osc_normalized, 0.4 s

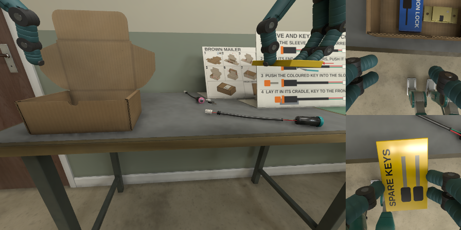R 417 -228 965, 11 0 -99, -1 -100 -1, 49, tips 0 -31 145, 12 35 146, -12 35 146. L 413 235 966, 26 0 -97, 1 -100 0, 61, tips 0 40 145, 12 -39 146, -12 -39 146. Base. Head -4 20. Camera 188 -7 943, 94 -6 -34, -7 -100 0

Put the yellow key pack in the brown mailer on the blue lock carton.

[0.000, 0.000, 0.000, 0.000, 0.000, 0.000, 0.46, 0.000, -0.008, 0.005, 0.000, -0.003, -0.007, 0.000, 0.000, 0.000, 0.000, 0.000, 0.000, 0.000, 0.000, 0.000, 0.01, 0.000, 0.000, 0.000, 0.000, 0.000, 0.000, 0.000, 0.000, 0.000, -0.072, 0.202, 0.000, 0.000, 0.000]
